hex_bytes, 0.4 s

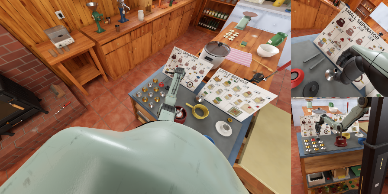R 305 751 670, 2 100 4, 50 -5 87, 32, tips 20 31 149, 31 82 150, 8 82 150, -13 48 79. Base. Camera 852, 0 85 52, 100 0 0

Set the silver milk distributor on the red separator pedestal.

7F7807823800800800B97800800800800800800800800800800800800800800800
